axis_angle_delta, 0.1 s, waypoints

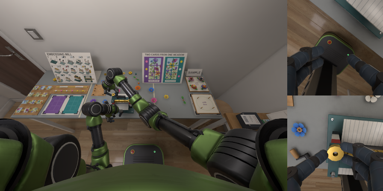R 538 254 138, 0 0 -100, 17 -98 0, 20, tips 0 -20 144, 12 17 146, -12 17 146. L 343 200 131, 0 0 -100, 52 -86 0, 38, tips 0 28 146, 12 -27 147, -12 -27 147. Base. Head 0 57. Camera 104 2 800, 54 0 -84, 0 -100 0

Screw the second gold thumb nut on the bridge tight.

right position: -0.2 0.0 0.0; rotation: -0.54 0.75 -0.38 0.3; gripper: 2.5; thumb: 0.0 -0.2 0.0; index: 0.0 0.3 0.0; middle: 0.0 0.4 0.0
left position: 0.0 0.1 0.0; rotation: 0.99 -0.08 0.11 0.1; gripper: 3.8; thumb: 0.0 0.0 0.0; index: 0.0 0.0 0.0; middle: 0.0 0.0 0.0
base: 0.0 0.0 0.0
head: -0.3 0.0
